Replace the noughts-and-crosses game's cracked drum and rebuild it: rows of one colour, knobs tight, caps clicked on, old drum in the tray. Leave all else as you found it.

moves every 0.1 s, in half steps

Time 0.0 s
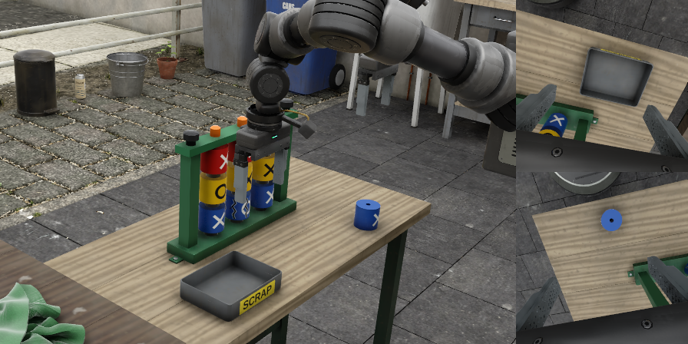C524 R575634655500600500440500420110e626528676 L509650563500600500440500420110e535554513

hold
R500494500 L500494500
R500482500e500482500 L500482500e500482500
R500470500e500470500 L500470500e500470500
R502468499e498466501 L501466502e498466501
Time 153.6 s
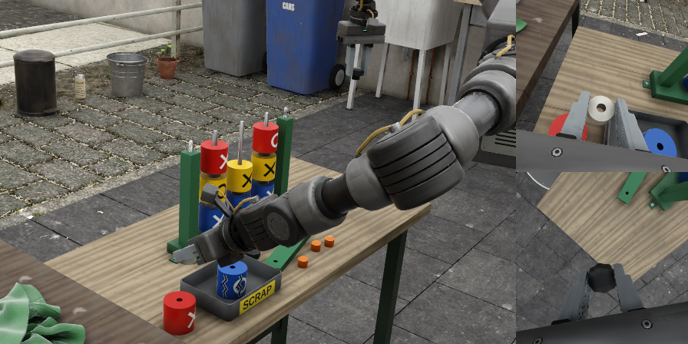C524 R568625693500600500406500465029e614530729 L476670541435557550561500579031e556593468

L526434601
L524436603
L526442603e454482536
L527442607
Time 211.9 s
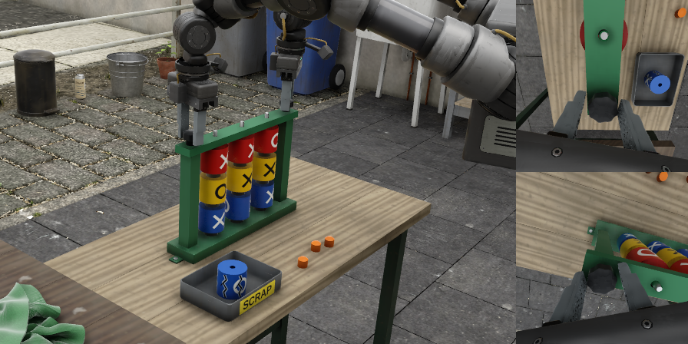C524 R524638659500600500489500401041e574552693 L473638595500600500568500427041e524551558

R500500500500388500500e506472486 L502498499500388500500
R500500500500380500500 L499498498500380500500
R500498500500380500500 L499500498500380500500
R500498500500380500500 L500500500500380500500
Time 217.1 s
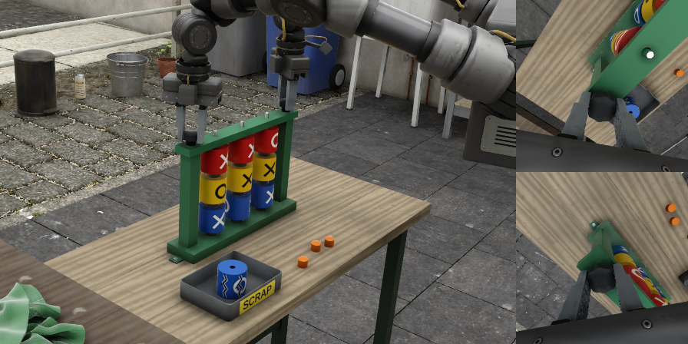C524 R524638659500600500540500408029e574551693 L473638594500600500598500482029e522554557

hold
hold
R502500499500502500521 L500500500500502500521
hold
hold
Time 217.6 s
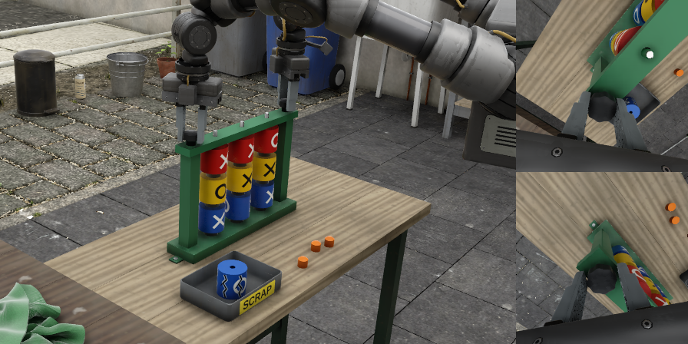C524 R524638659500600500539500408046e574551693 L473638594500600500598500482033e522554557

hold
hold
hold
R500496500 L500490500
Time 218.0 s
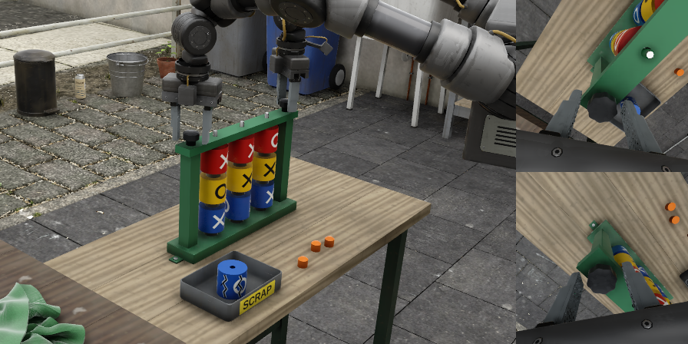C524 R524638659500600500539500408050e574551693 L473638594500600500598500481050e522554557

R500490500 L500476500
R500478500 L502460499
R502466499 L508452498500498500500
R504458501e512466492 L526458490500486500500
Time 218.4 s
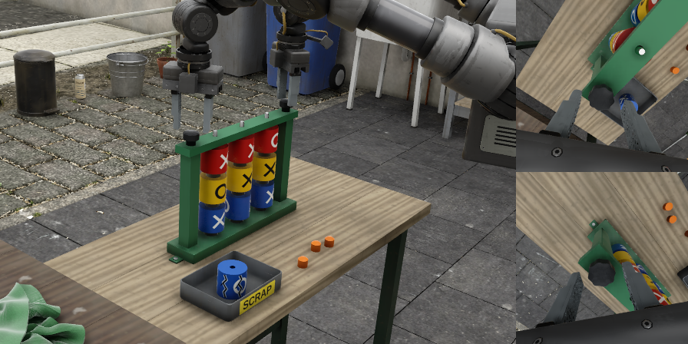C524 R524633659500600499539500408050e575549693 L474631594500600500598500482050e524550557

R507458504e518456490 L556476479500464500500
R516462512e524456503 L579502472500442500500
R529466521 L587524470500422500500e496502409
R543474531 L585544477500412500500e495512426
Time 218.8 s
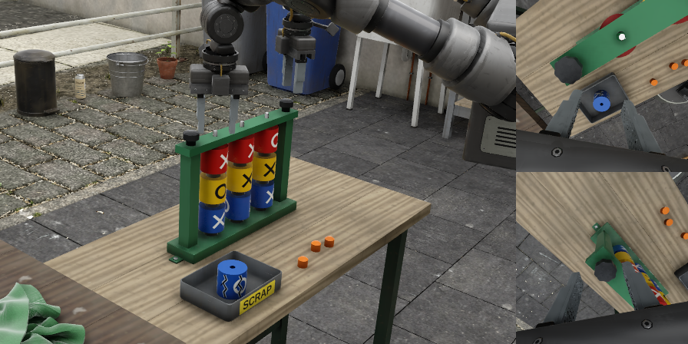C524 R528626662500600500539500408050e579541694 L488632589500600500598500522050e524547543

R554482542 L584558488500406500500e492526444
R558488547 L579570493499406498494e486544458
R560492547 L574576497501404498500e483554472
R559494543500500500540 L568580497502406499500
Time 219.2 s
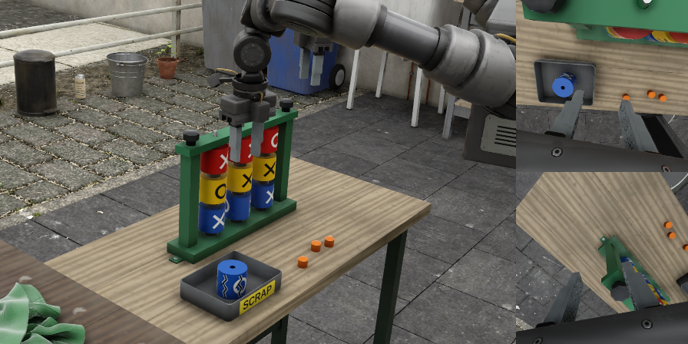C524 R539624671500600500539500408050e586538705 L503645588500600500567500574044e522554534

R559496545502500499540 L566582497500406500500
R562498546501500498540 L565582500500406500500
R562502546499500498540 L563582502500406500500
R560502547499500498531 L563584502500406500500
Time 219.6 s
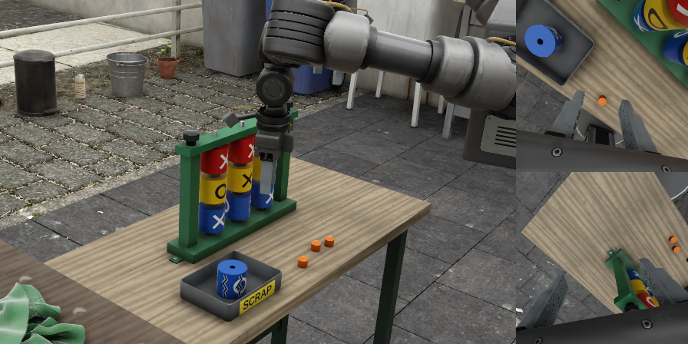C524 R550624679500600500539500408090e594537717 L515661588499600500512500599044e519566532

R559502545 L561586501502406499500e489564514
R559502545 L561586501502404499500
R559504543500500500500 L561586501502404499500
R553504538 L559586501500408500500
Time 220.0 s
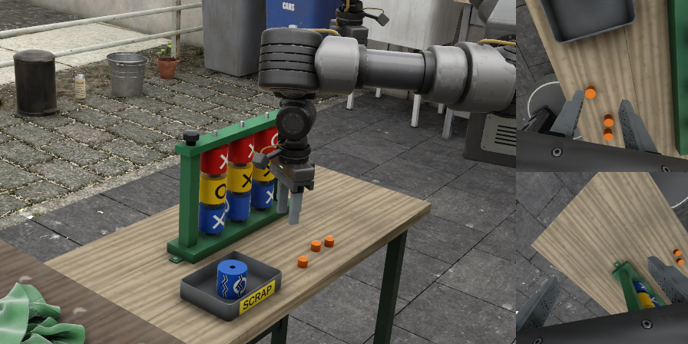C524 R561624688500600500539500408110e603537727 L527677588500600500452500588044e517579535

R543504533e542500529 L557586504500414500500
R533502526 L549576502500432500500
R527502519 L535558500500458500500
R518500511 L520536498500482500500
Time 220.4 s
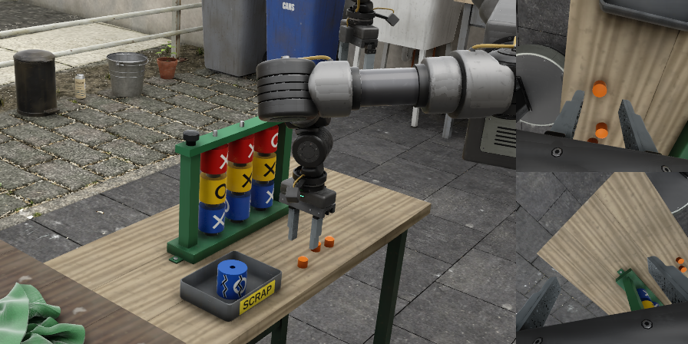C524 R567625693500600500539500408110e611538733 L535691589500600500422500562044e517593538

R510500505
R503500503
L498500501500500500500
hold
L500502500
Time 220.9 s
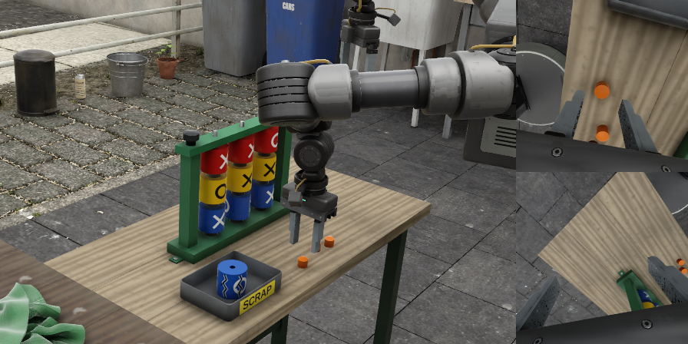C524 R568625693500600500539500408110e612538733 L536692589500600500421500562044e517595539

L500512500
L500524500e501512502
L499542498e503526503
L499552498e505536503
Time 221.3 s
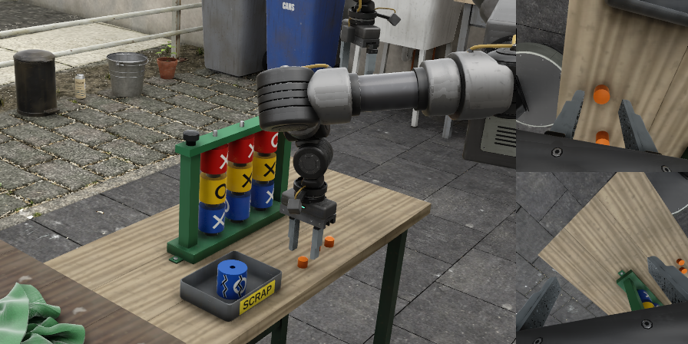C524 R568625693500600500539500408110e611538733 L536698589500600500421500562044e517597540

L499546498e504534501
L500528500502500499465e504522501
L500512500e502508499
L502506499
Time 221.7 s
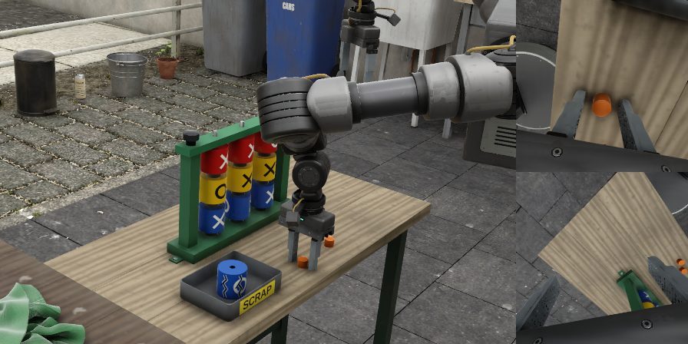C524 R568625693500600500539500408110e612538733 L535703589500600500421500562035e518602540

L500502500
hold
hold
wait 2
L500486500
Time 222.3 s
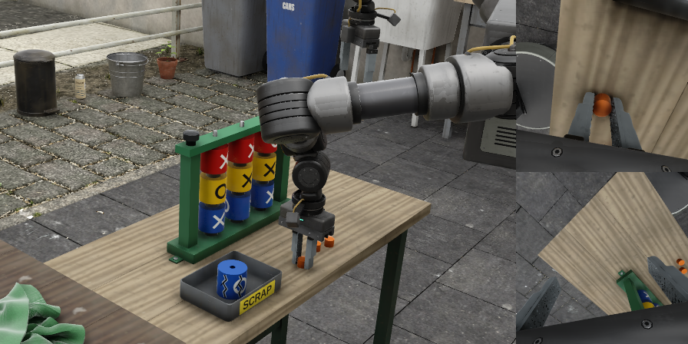C524 R568625693500600500539500408110e612538733 L535703589500600500421500562021e518602539

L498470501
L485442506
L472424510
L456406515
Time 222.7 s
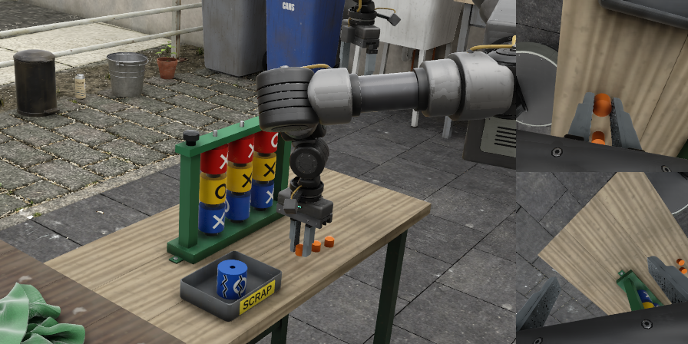C524 R568625693500600500539500408110e612538733 L533694590500600501421500562021e517595539

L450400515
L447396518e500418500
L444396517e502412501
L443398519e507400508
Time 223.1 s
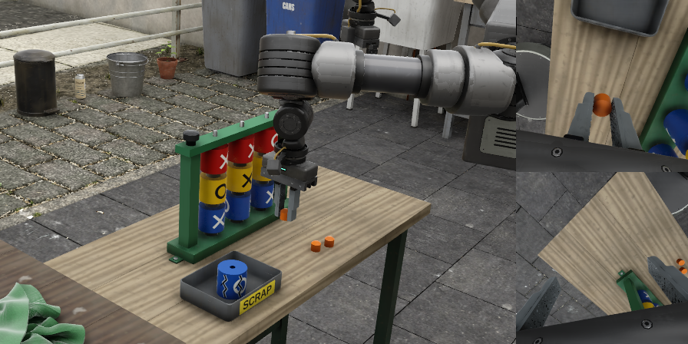C524 R568625693500600500539500408110e612538733 L523675593500600500421500562021e517580538

L441396520e510408514
L442400521e512420513
L440402522e513432517
L434404524500498500500e520418525
